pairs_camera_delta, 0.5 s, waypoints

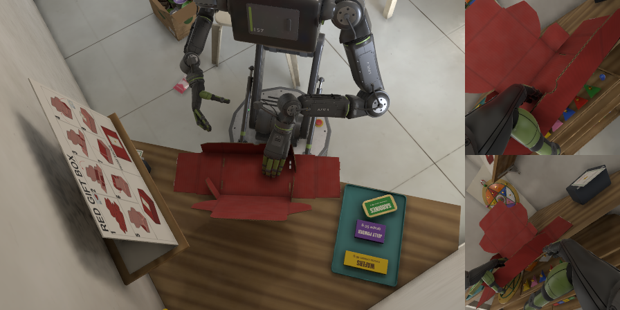R -53 -146 1625, 83 56 -7, -56 81 -16, 96, tips 15 -12 123, 21 105 124, 4 106 125, -13 107 121, -28 104 103. L 139 12 1586, 8 45 89, 41 -83 38, 96, tips 15 9 123, 21 -106 124, 4 -107 125, -13 -106 122, -28 -103 103. Base. Camera 2315, -9 -40 -91

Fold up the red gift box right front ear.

R: position x=-25 y=+77 z=-34 rotation rx=-0.4 ry=-6.1 rz=-13.2 thumb thumb_x=+0 thumb_y=+0 thumb_z=+1 index index_x=+0 index_y=+0 index_z=+0 middle middle_x=+0 middle_y=+0 middle_z=+0 ring ring_x=+0 ring_y=+0 ring_z=+0 little little_x=+0 little_y=+1 little_z=+0 | L: position x=+2 y=+2 z=+10 rotation rx=+2.6 ry=+0.9 rz=-0.9 grip=-12 thumb thumb_x=+0 thumb_y=+0 thumb_z=+0 index index_x=+0 index_y=+0 index_z=+0 middle middle_x=+0 middle_y=+12 middle_z=+3 ring ring_x=+0 ring_y=+0 ring_z=+0 little little_x=+0 little_y=-2 little_z=+0 | base forward=+0 left=+0 turn_left=+0.0
